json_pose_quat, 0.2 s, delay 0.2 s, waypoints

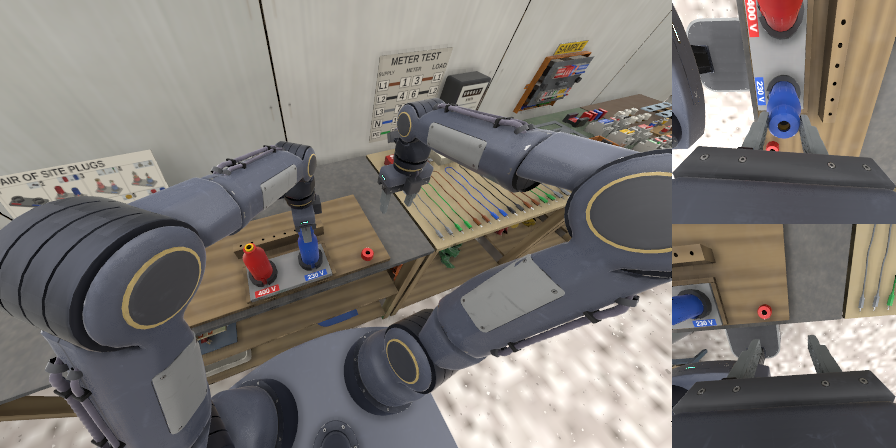R 370 -313 248, 0 0 -100, 0 -100 0, 63. L 409 -73 192, 0 0 -100, 99 -11 0, 40. Base. Camera 43 -27 678, 58 -21 -78, -34 -94 0
{"right": {"position": [0.370, -0.313, 0.248], "rotation": [0.000, 1.000, 0.002, -0.001], "gripper": 0.063}, "left": {"position": [0.409, -0.073, 0.192], "rotation": [0.002, 0.746, 0.666, 0.001], "gripper": 0.040}, "base": [0.000, 0.000, 0.000]}

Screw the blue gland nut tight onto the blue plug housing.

{"right": {"position": [0.370, -0.312, 0.248]}, "left": {"position": [0.409, -0.073, 0.190], "rotation": [0.001, 0.956, 0.292, 0.000], "gripper": 0.001}}
